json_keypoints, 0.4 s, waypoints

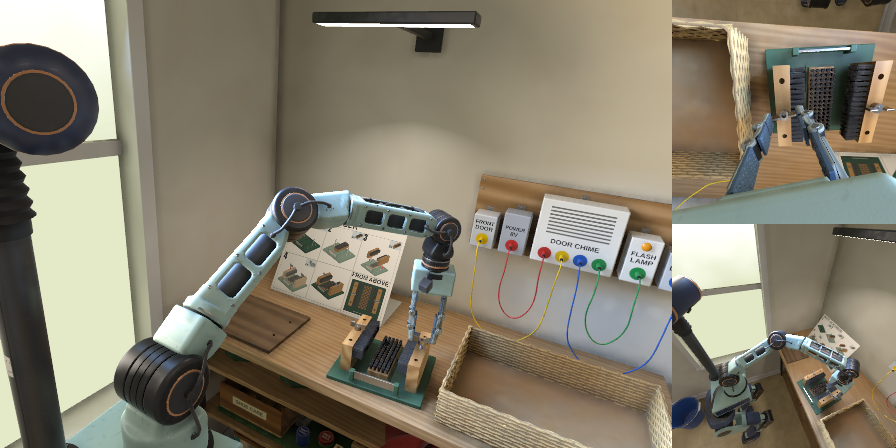R 547 -324 912, 0 1 -100, -22 98 1, 41. Base. Camera -382 -436 1481, 88 35 -32, 39 -92 8
{"arm": {"points": [546.4, -325.5, 1031.7, 553.5, -354.0, 911.4, 540.1, -294.6, 912.0]}, "base": [0.0, 0.0, 0.000]}

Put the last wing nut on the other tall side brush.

{"arm": {"points": [547.1, -326.0, 1023.0, 552.6, -348.9, 902.7, 541.5, -300.1, 903.3]}}
